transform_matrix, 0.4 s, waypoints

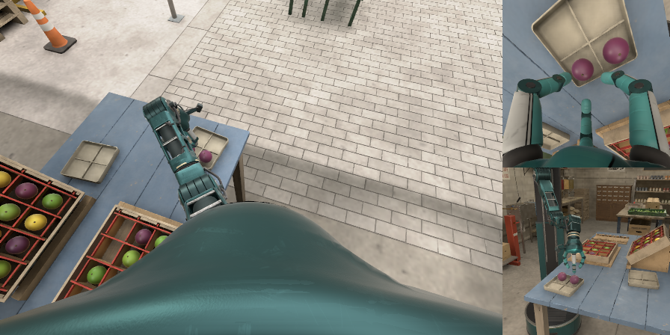R 580 241 101, -1 0 -100, -100 -6 1, 54, tips 0 -35 153, 30 18 153, -30 18 153. Base. Camera 95 -1 799, 47 -1 -88, -1 -100 0
matrix: 0.058 -0.998 -0.011 0.580 -0.998 -0.058 -0.002 0.241 0.001 0.011 -1.000 0.101; gripper: 0.054; thumb: 0.000 -0.035 0.153; index: 0.030 0.018 0.153; middle: -0.030 0.018 0.153
base: 0.000 0.000 0.000

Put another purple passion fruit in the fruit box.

matrix: 0.049 -0.999 -0.002 0.587 -0.999 -0.049 -0.002 0.241 0.002 0.002 -1.000 0.077; thumb: 0.000 -0.034 0.153; index: 0.031 0.018 0.153
